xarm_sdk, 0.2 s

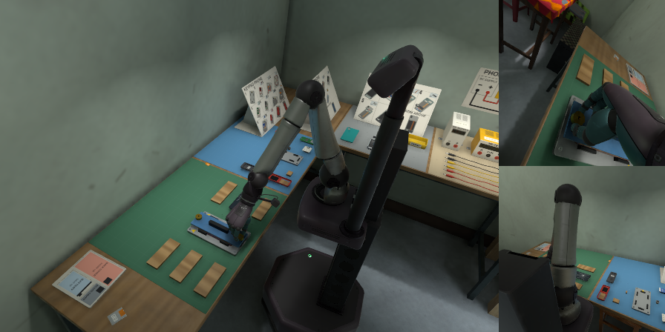R 322 309 46, 0 0 -100, 23 97 0, 11, tips 16 29 124, 15 64 125, 7 45 62, -10 43 56, -22 42 51. Base. Camera 15 1042 1012, 29 -73 -62, -91 -40 5
arm.set_servo_cartesian([321.6, 309.5, 46.4, 179.9, 0.2, 166.7])
arm.set_gripper_position(94)
arm.move_thumb(16.1, 28.8, 124.1)
arm.move_index(15.1, 63.5, 125.4)
arm.move_middle(7.0, 45.2, 62.5)
arm.move_ring(-10.0, 42.9, 55.6)
arm.move_little(-21.8, 41.5, 51.0)
base.move(0.0, 0.0, 0.0)

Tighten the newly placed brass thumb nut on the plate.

arm.set_servo_cartesian([319.5, 310.6, 46.7, 180.0, 0.1, 167.2])
arm.set_gripper_position(107)
arm.move_thumb(16.1, 26.8, 124.1)
arm.move_index(15.1, 65.5, 125.4)
arm.move_middle(6.9, 45.2, 62.4)
arm.move_ring(-10.1, 43.2, 55.4)
arm.move_little(-21.3, 41.0, 51.7)
base.move(-0.1, 0.1, 0.0)
